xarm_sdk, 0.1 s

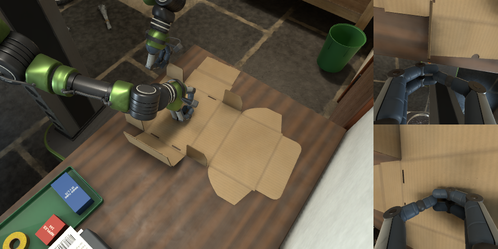R 547 57 8, 26 36 -90, 10 -93 -34, 0, tips 0 -7 128, 12 3 130, -12 1 125. L 373 130 43, 0 -8 -100, 0 -100 8, 0, tips 0 4 127, 12 -4 130, -12 -4 130. Base. Camera 799 -376 745, -27 44 -86, 85 53 1
right.set_servo_cartesian([546.7, 56.8, 7.7, -159.2, -16.1, 0.2])
right.set_gripper_position(0)
right.move_thumb(0.0, -6.5, 127.7)
right.move_index(11.5, 3.0, 130.4)
right.move_middle(-11.5, 1.1, 125.0)
left.set_servo_cartesian([373.2, 130.4, 42.6, 175.2, 0.0, -0.2])
left.set_gripper_position(0)
left.move_thumb(0.0, 3.6, 127.2)
left.move_index(11.5, -4.0, 130.2)
left.move_middle(-11.5, -4.1, 130.1)
base.move(0.0, 0.0, 0.0)

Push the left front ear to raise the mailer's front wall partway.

right.set_servo_cartesian([543.9, 58.3, -5.5, -158.1, -15.9, 0.1])
right.move_thumb(0.0, -5.7, 127.5)
right.move_index(11.5, 3.1, 130.1)
right.move_middle(-11.5, 8.1, 130.6)
left.set_servo_cartesian([395.9, 130.2, 54.5, 175.2, 0.0, -0.2])
left.move_thumb(0.0, 4.9, 128.4)
left.move_index(11.5, -4.4, 130.6)
left.move_middle(-11.5, -4.7, 130.3)
base.move(0.1, 0.1, 0.0)
